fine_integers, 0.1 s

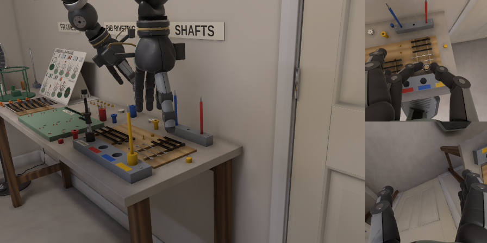R 483 -373 274, 0 0 -100, 0 100 0, 126, tips 0 -75 145, 23 74 147, 0 74 147, -23 74 147. L 511 14 263, 54 13 -83, 15 -99 -5, 10, tips 0 16 144, 23 -79 145, 0 -12 146, -23 -78 145. Base. Camera 325 -989 465, 30 90 -32, 94 -33 -4
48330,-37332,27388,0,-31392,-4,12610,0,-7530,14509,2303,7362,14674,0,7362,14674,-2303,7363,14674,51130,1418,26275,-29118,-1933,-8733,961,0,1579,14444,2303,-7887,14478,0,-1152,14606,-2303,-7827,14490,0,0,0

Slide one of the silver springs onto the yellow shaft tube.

48316,-37351,27370,5,-31409,-4,12610,0,-7528,14510,2303,7361,14675,0,7361,14675,-2303,7361,14675,48655,-3105,26491,-29298,-1097,-8781,0,0,536,13988,2303,-7839,14467,0,411,13878,-2303,-7717,14552,-12,-6,-2
